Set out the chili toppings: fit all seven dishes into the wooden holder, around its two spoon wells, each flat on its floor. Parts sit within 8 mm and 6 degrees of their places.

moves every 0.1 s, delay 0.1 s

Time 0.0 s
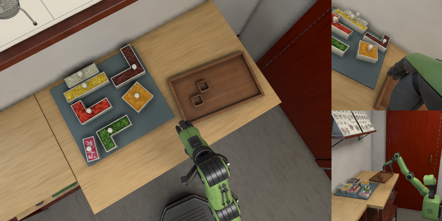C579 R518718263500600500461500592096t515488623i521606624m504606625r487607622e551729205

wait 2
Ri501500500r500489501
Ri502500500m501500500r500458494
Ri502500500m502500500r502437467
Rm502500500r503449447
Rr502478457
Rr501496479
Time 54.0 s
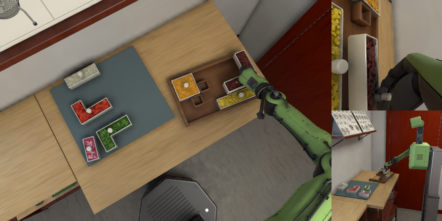C579 R589742333539572558416502554011t515532624i524556626m507560625r490543556e609663238

hold
R499499500500502501500
R499500500500502503500
R499503499
R500506499502501501500
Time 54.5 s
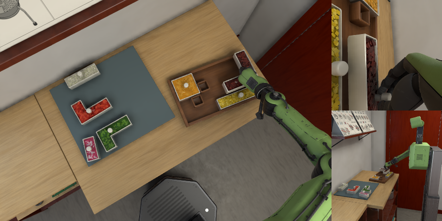C579 R588743333538573557417500556011t515532624i524556626m507560625r490543556e609664237

R500507499
R500507498502500501500
R500505498
R500504498
R500504498
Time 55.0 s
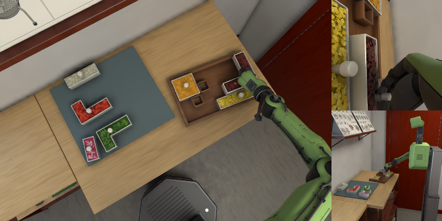C579 R589747333537572559417497556011t515532624i524556626m507560625r490543556e609670234

R500506499501500500500t504520493m499489495
R501507499502500501500
R501509499
R501507500
R502505500501500500500
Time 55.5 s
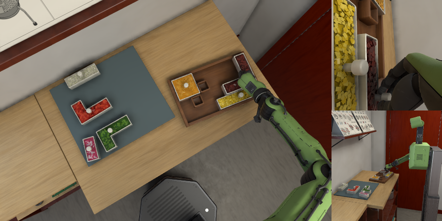C579 R589750332537571560417496556011t515532624i524556626m507560625r490543556e608675232

R501504500
R500503500502500500500
R499502499
hold
hold
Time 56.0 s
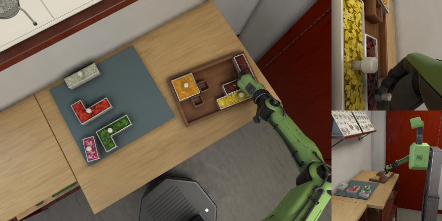C579 R590753332537570561417495556011t515532624i524556626m507560625r490543556e607679231

hold
Rt503515495i497491496m499492496
R499499501t501505499i499497499m500497499
R500498501t500499500i500501500m500501500
Rt500498500i500502500m500502500
R500497500499500500500t500497500i500503500m500503500
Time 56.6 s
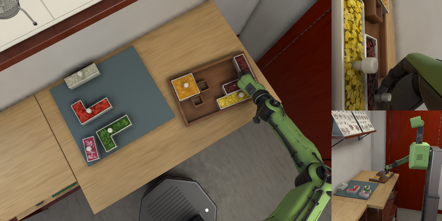C579 R590753332537570561417495556015t515530624i525558626m507562626r490543556e607679231

R499496500t500496500i500504500m500504500
R498487502499503496500t500489500i500516500m500511500r500498504
R496479505499507493500t501491500i499516499m500511500r500497506
R491478516504512495500i499511499r500498508
R488485529509517499500
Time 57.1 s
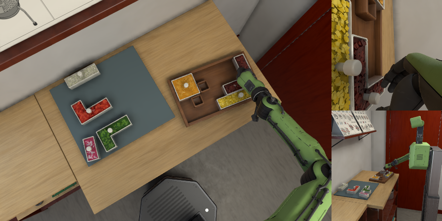C579 R589746334545567559421500561039t515520624i524574625m507573626r490540560e608674233

R485495537509518499500r500500504
R483501541505515498500
R481502541501512498500
R481499539498510498500
R484497531497507498500
